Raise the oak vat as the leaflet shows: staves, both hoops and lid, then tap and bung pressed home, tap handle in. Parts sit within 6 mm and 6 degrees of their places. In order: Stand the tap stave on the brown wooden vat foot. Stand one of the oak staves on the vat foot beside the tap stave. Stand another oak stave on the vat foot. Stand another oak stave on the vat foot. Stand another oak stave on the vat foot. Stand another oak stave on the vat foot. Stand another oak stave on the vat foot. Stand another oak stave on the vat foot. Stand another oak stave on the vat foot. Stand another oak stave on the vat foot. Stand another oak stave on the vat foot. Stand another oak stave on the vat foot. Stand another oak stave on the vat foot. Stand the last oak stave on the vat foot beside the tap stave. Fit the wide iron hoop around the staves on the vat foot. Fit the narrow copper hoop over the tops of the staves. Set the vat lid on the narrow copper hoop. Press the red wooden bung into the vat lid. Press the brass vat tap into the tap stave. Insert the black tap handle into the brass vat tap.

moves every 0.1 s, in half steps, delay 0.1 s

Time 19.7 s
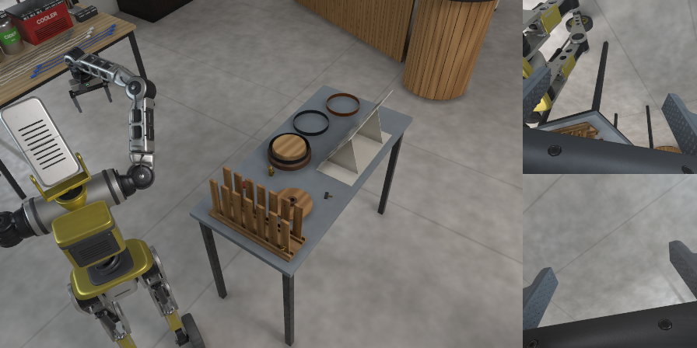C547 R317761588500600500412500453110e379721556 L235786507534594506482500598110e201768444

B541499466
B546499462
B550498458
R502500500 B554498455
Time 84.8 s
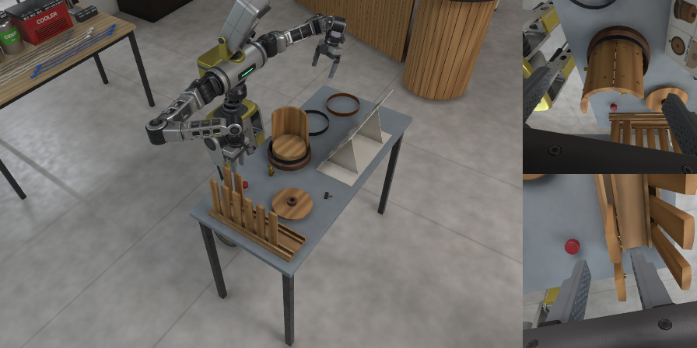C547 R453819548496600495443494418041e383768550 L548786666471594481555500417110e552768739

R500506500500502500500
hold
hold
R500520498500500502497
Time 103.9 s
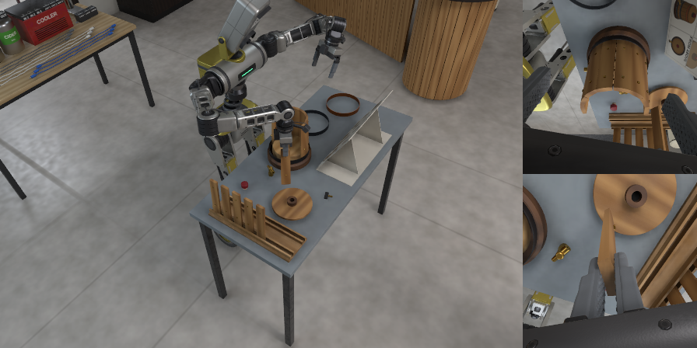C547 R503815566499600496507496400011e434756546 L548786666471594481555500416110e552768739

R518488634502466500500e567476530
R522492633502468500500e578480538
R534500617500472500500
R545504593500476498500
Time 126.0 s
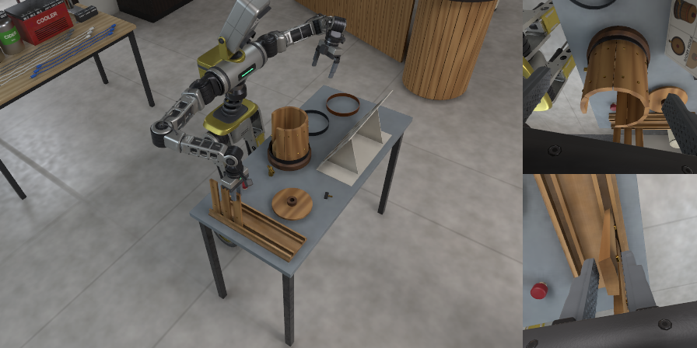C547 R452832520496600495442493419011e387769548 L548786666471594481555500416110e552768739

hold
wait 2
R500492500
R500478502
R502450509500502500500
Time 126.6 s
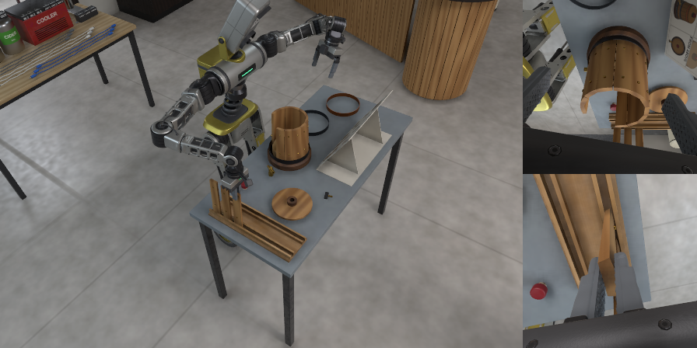C547 R452831520496600495442493419011e387769549 L548786666471594481555500417110e552768739

R508430522500504500500
R522434562500506500500
R535452599500510500500
R541470620500512500500
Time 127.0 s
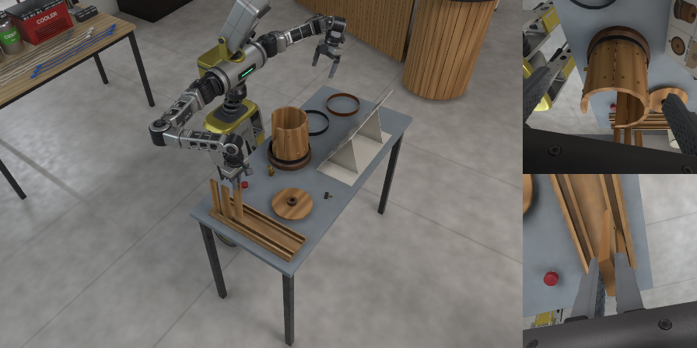C547 R456819530496600494439493421011e388767548 L548786666471594481555500417110e552768739

R544482627502512498500e537476489
R544490627502512498500
R544490627502512498500
R545492630502512498500
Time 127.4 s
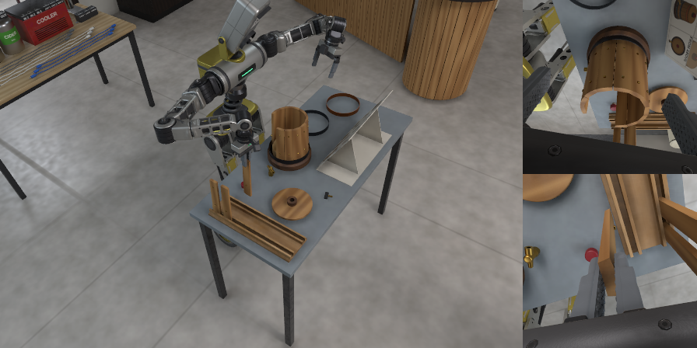C547 R465815556496600495432494427011e398761545 L548786666471594481555500416110e552768739

R545490630502512498500e596462491
R545490630504512499500e610456500
R545492630504512499500e620456510
R550494628502512498500
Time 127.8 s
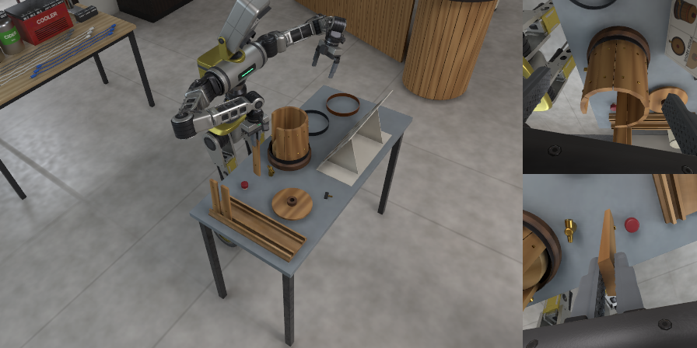C547 R474813580497600496427495432011e414755544 L548786666471594481555500416110e552768739

R552498625502512498500
R556504609504510499500
R554512586502508498500
R544514556502506498500
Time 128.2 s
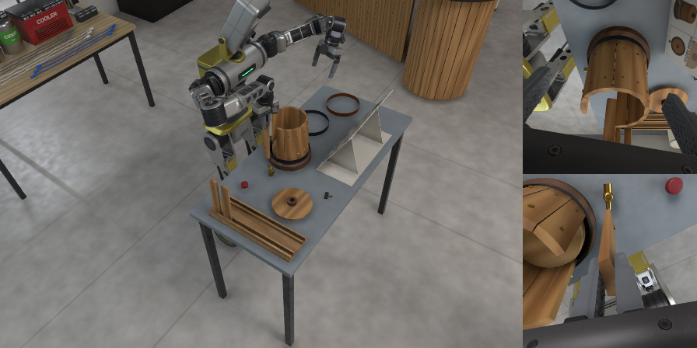C547 R485812606497600497421496438011e442748551 L548786666471594481555500417110e552768739

R529512530
R514506511
hold
hold
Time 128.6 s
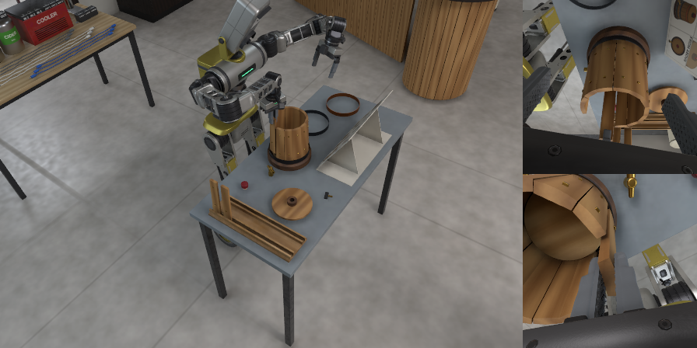C547 R491814613497600498420497440011e453748556 L548786666471594481555500416110e552768739

hold
R503508496
R503520495
R503530495
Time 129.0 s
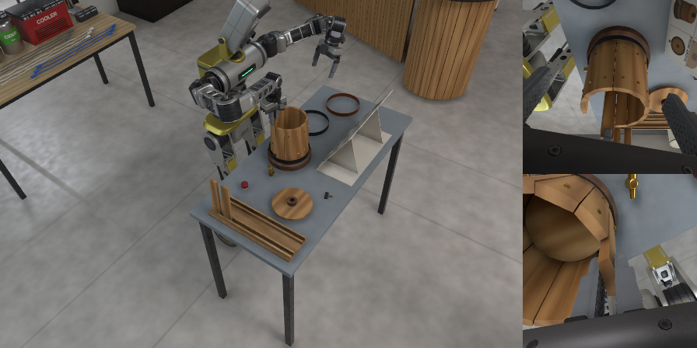C547 R492816613498600498420497440011e453749555 L548786666471594481555500416110e552768739

R502534498
R500534500e508508502
R500532500e508508502
R500522500
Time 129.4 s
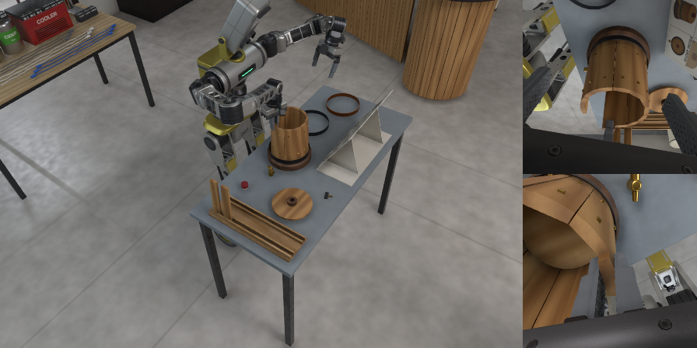C547 R492823613498600498420497440011e454751555 L548786666471594481555500417110e552768739

R500514500
hold
hold
hold
R500502500500500500510
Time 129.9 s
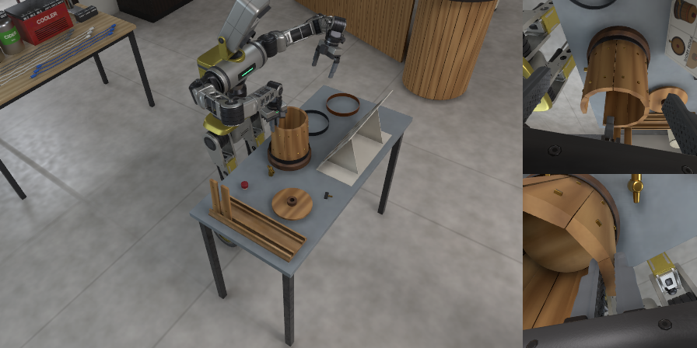C547 R492825613498600498420497440011e455753555 L548786666471594481555500416110e552768740

R500502500500500500504
hold
hold
R498496500
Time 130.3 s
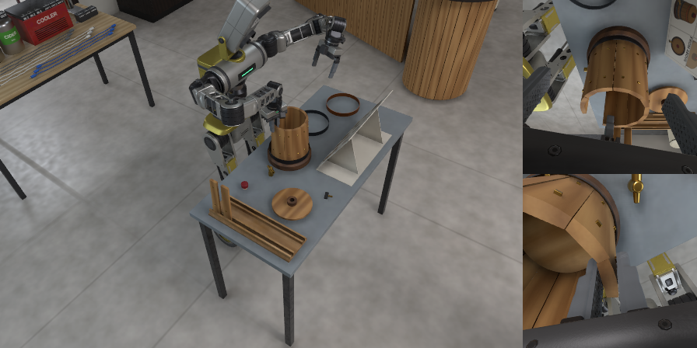C547 R492826613498600498420497440015e455753555 L548786666471594481555500417110e552768740

R500490500
R500480500
R502468500
R502458502
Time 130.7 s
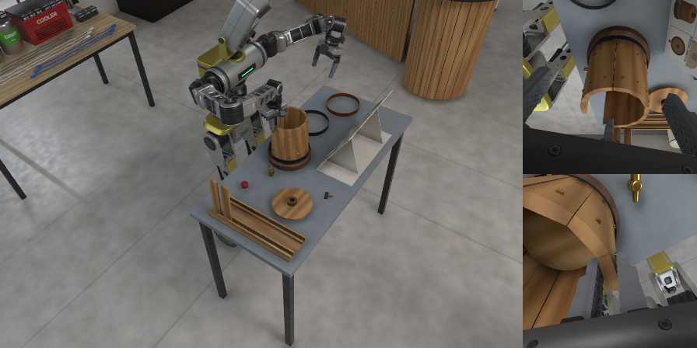C547 R492821613498600498420497440015e454751555 L548786666471594481555500417110e552768739

R502450502
R489444485500498502500
R469442461501494504500
R446454436503492505507
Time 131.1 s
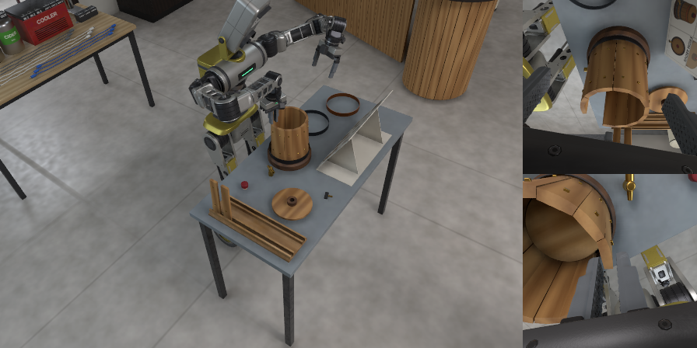C547 R489810609496600498421496439015e447746553 L548786666471594481555500416110e552768740

R429478418503492505500
R421498408503490507508
R419508406503490507500
R419510406503490507505
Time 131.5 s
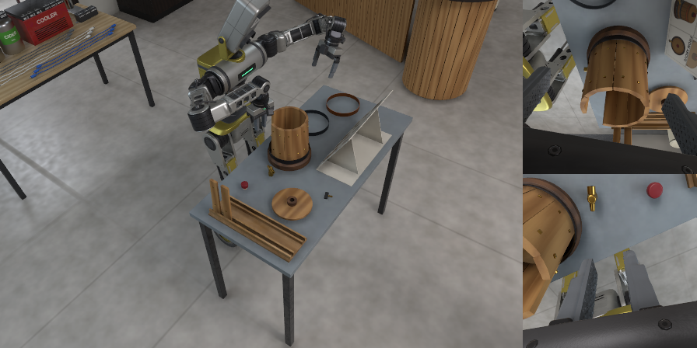C547 R473807591493600501426495433028e421752545 L548786666471594481555500416110e552768740

R419512406503490507500
R419512404503490507506
R419512404501490506500
R419510404501490506503
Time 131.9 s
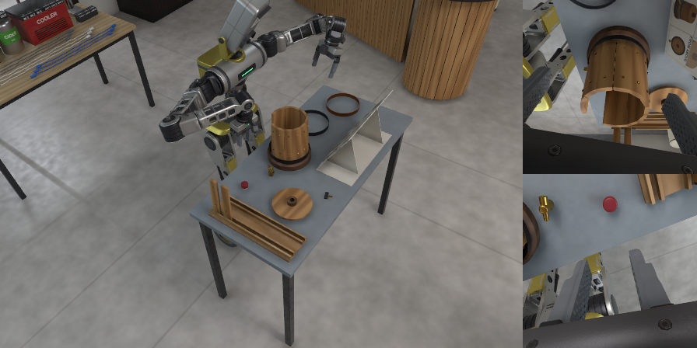C547 R455809571489599503431494428039e393763547 L548786666471594481555500417110e552768740

R419510404503490507500
R419514404503490507500
R421518405503488507500
R428526412503490507500
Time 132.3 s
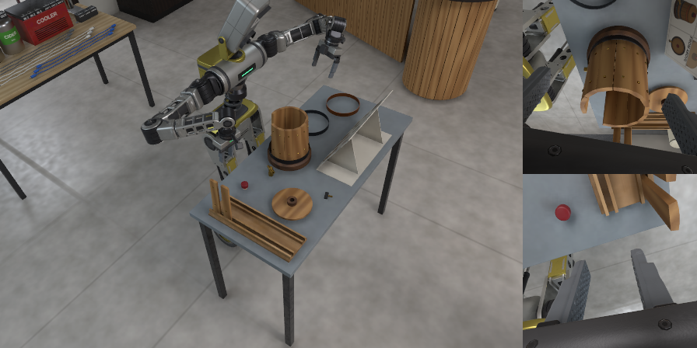C547 R438812551485599505437494423042e376770555 L548786666471594481555500417110e552768740

R437538426501492504500
R455542448499494504500
R479536473499496504500
R494524491500498502500
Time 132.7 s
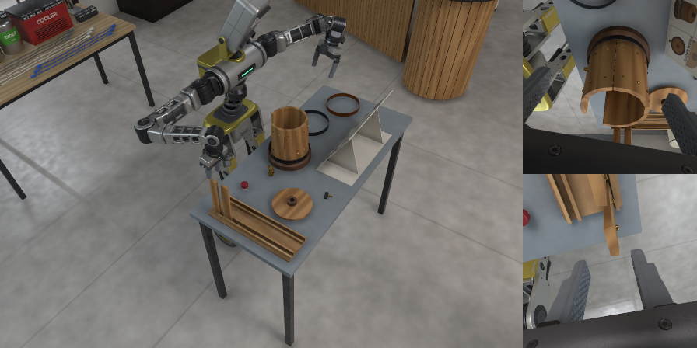C547 R428819540482598505440494420042e370773559 L548786666471594481555500417110e552768740

R500512498
hold
hold
hold
R500522498500498500497
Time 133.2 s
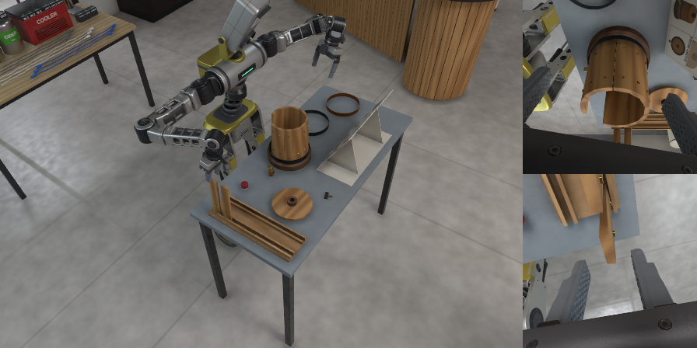C547 R428821539482598505441493420042e370773559 L548786666471594481555500417110e552768740

R498542498500498500487
R496548497
R496544497498500500496
R498530498
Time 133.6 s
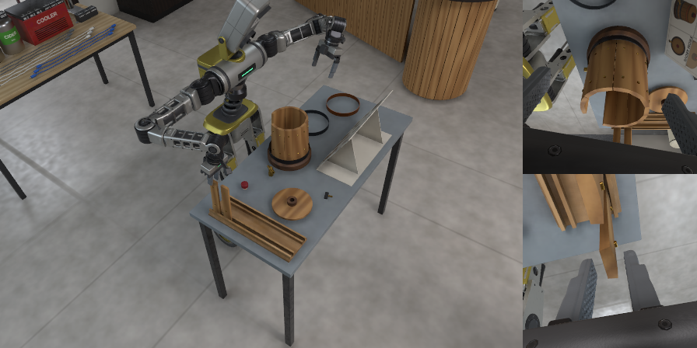C547 R428830539482598505442493419024e370773559 L548786666471594481555500416110e552768739

R500514500500500500476
hold
R500502500
hold
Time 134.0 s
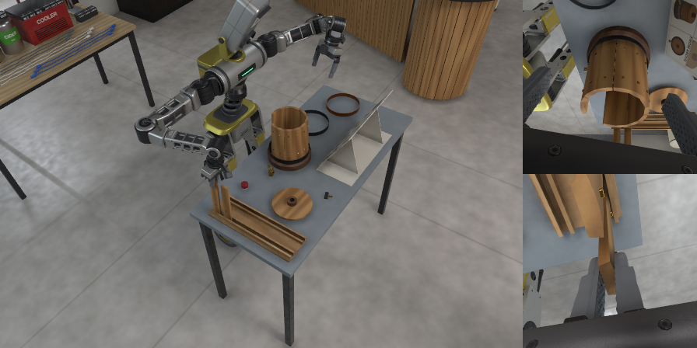C547 R428832539482598504442493419011e370773559 L548786666471594481555500416110e552768739

R500500500
R500492500
R500478500
R501454504500502500500
R507436514500506500500
R528438544500514500500
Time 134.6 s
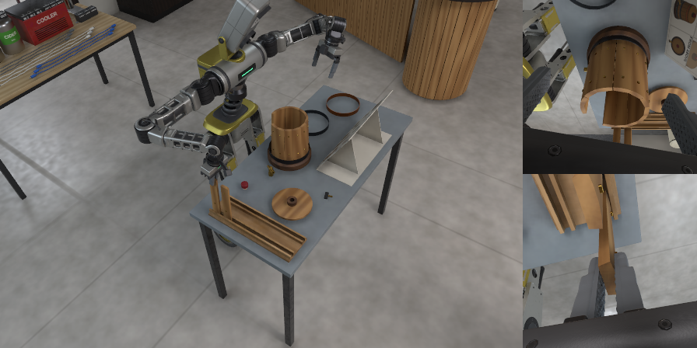C547 R428827539482598505441493419011e369773560 L548786666471594481555500417110e552768739

R549452579500522500500
R560468598500526500500
R563480604502526498500
R562488606502526498500
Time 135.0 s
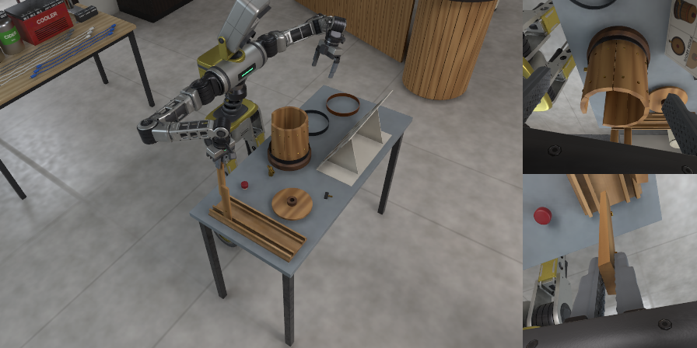C547 R439816556483598507429493430011e378770554 L548786666471594481555500417110e552768739

R564492607502526498500e575472464
R564492607502526498500e587470462
R564490607502526498500e602466468
R564492609502526498500
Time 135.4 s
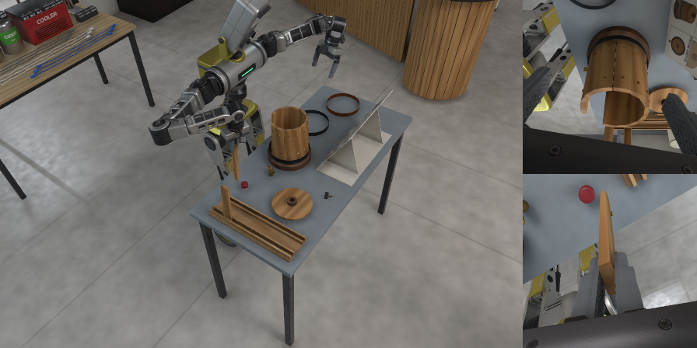C547 R451814576486599510418494443011e390766547 L548786666471594481555500416110e552768740

R564492607502526498500
R566492607502526498500
R568494608502526498500
R570494606503526496500e636466523
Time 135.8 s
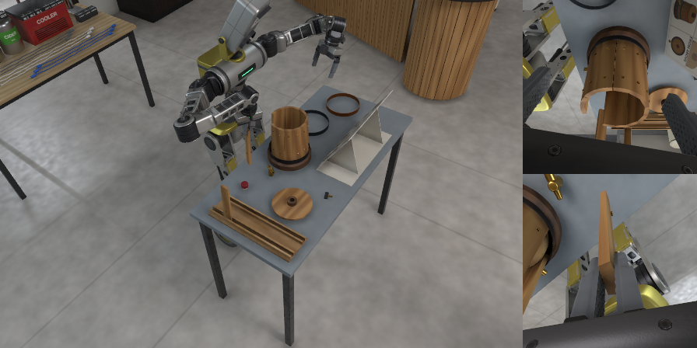C547 R464812598488599512409494459011e417759543 L548786666471594481555500417110e552768739

R574498599503526496500e627468536
R576506581502522498500e609478538
R574514558504518499500
R555514531502512498500
